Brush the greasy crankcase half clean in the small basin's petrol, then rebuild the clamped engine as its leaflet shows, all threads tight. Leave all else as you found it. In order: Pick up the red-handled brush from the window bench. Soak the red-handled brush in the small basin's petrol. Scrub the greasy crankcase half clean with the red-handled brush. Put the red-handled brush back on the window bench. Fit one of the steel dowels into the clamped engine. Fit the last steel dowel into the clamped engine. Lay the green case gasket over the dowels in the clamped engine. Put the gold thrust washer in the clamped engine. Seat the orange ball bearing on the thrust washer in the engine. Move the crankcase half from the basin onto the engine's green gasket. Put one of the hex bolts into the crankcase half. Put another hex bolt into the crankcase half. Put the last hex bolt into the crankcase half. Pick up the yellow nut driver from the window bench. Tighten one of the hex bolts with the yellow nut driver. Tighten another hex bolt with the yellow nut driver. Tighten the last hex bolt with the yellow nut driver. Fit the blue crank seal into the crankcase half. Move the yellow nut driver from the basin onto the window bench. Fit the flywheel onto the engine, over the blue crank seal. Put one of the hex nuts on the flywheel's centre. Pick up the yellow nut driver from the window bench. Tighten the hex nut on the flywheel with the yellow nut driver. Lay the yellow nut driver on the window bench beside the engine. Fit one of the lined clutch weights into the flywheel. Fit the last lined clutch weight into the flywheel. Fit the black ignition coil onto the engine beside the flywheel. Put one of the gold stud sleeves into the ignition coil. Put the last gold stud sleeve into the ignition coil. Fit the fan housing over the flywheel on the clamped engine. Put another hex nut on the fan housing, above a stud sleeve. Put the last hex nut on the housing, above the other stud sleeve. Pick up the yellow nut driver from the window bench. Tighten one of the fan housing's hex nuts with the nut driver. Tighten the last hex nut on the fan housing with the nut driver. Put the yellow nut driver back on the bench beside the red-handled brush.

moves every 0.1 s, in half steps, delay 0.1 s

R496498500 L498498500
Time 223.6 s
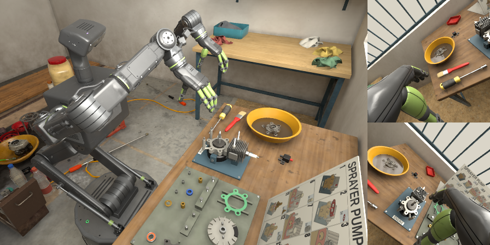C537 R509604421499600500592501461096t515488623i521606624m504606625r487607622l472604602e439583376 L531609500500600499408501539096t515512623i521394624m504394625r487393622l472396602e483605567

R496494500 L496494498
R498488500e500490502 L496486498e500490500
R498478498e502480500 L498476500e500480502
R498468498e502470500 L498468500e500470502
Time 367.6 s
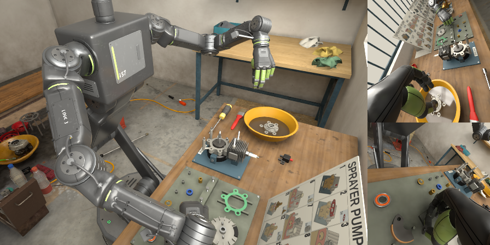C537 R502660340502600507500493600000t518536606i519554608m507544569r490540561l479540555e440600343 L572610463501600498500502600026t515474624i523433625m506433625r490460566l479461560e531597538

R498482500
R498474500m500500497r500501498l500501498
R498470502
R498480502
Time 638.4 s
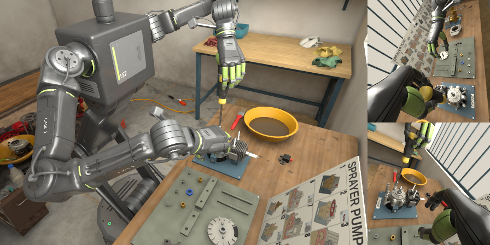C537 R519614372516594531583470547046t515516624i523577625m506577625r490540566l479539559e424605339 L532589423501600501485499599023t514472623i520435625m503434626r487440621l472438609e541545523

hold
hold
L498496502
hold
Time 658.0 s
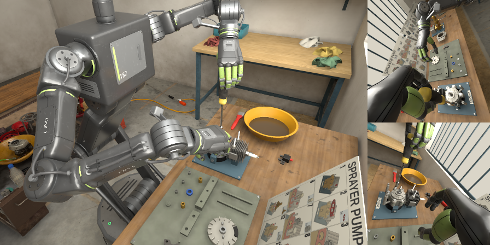C537 R519614372516594531583470547046t515516624i523577625m506577625r490540566l479539559e424605339 L532589424502600500507500600024t511473624i517436625m501434625r487440621l472438609e541547524

L496494500500492500500e496484500
L496500502500506500500e500500498
L498500502500512500500
L500500504500512500500
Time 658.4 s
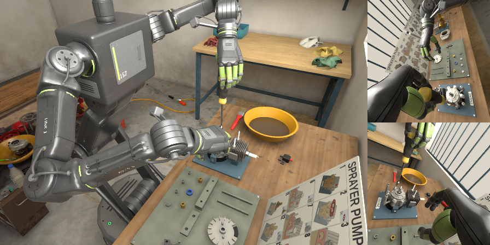C537 R519614372516594531583470547046t515516624i523577625m506577625r490540566l479539559e424605339 L531589424502600500502499600024t511473624i517436625m501434625r487440621l472438609e540544523

L498500502498508500500
L498498502
Lt507464484m502511496
hold
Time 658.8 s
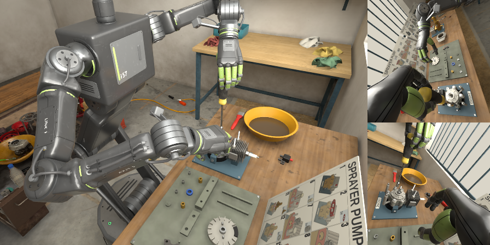C537 R520614372516594531583470547046t515516624i523577625m506577625r490540566l479539559e424605339 L531589424502600500508500600024t511473624i517436625m501434625r487440621l472438609e541546524

L498498502
L497500506500504500500
L495500510500508500500
L495500508500510500500
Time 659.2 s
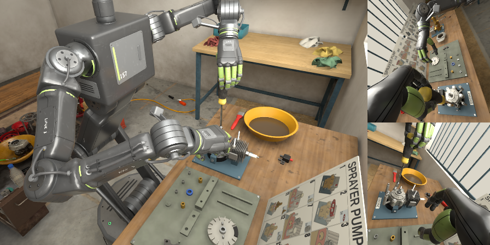C537 R519614372516594531583470547046t515516624i523577625m506577625r490540566l479539559e424605339 L531589424502600500509500600024t512473624i517435625m501434625r487440621l472438609e541546524

L498500504500510498500
L498500502500508500500
L498500502500508500500
L498500502500508500500
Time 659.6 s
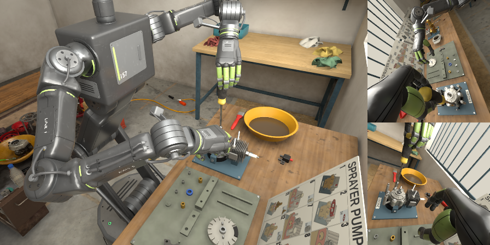C537 R519614372516594531583470547046t515516624i523577625m506577625r490540566l479539559e424605339 L531590425502600500516500599024t512473623i517435625m501434625r487440621l472438609e541547524

L498500502500508500500
L498500504500510500500
L500500504500510500500
L500500502500508500500
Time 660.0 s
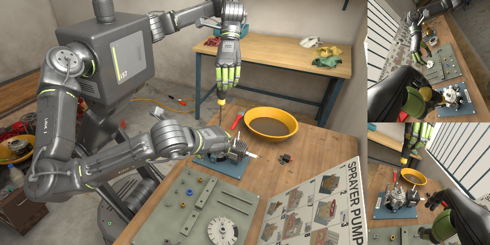C537 R520614372516594531583470547046t515516624i523577625m506577625r490540566l479539559e424605339 L531590425502600500523500597024t512473623i517435625m501434625r487440621l472438609e542549524

L498500502500508500500
L498500502t504464485
hold
hold
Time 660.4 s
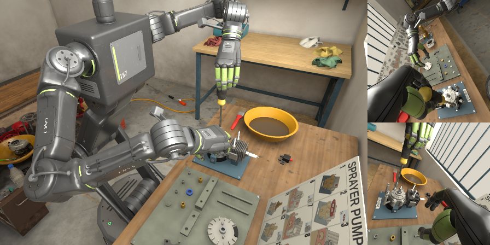C537 R519614372516594531583470547046t515516624i523577625m506577625r490540566l479539559e424605339 L531591425502600500528500596023t512473623i517435625m501434625r487440621l472438609e542550523

L498498502
L500494502
L500492502
L498490502500498500500
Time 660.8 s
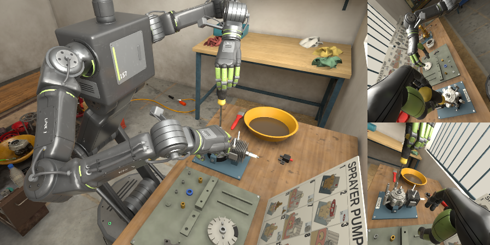C537 R519614372516594531583470547046t515516624i523577625m506577625r490540566l479539559e424605339 L531590426502600500528500596024t512473624i517435625m501434625r487440621l472438609e542550523

L496490500500482498500
L496492498500466498500
L496492498500460500500e491472505
L496492498500464500500e492470501
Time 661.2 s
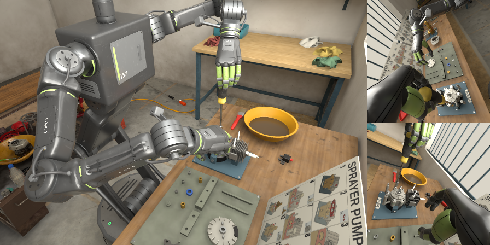C537 R520614372516594531583470547046t515516624i523577625m506577625r490540566l479539559e424605339 L531589425502600501515499599024t512473624i517435625m501434625r487440621l472438609e541547524

L498496500500484500500
L500500502500504500500
L500502504500512500500
L500500504498512498500
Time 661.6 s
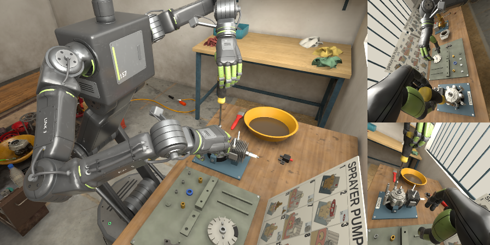C537 R519614372516594531583470547046t515516624i523577625m506577625r490540566l479539559e424605339 L531589425502600501501499600024t512473624i517435625m501434625r487440621l472438609e540544524

L498500504498508500500
L496498502500504500500
hold
hold
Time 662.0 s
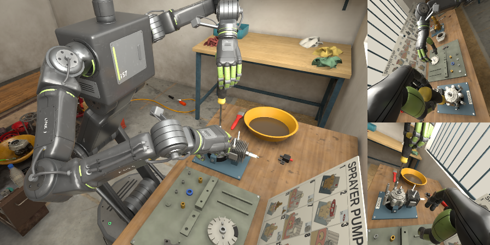C537 R520614372516594531583470547046t515516624i523577625m506577625r490540566l479539559e424605339 L531589425502600500508500600024t512473624i517435625m501434625r487440621l472438609e541545524

L504494496502488502500
L509492493502480504500
L504496496502490502500
L500500500500504500500
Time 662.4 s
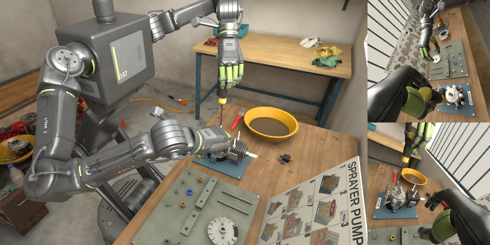C537 R519614372516594531583470547046t515516624i523577625m506577625r490540566l479539559e424605339 L532589424500600501500499600024t512473624i517435625m501434625r487440621l472438609e541544523

L498500502500512500500
L498500504500514500500
hold
hold
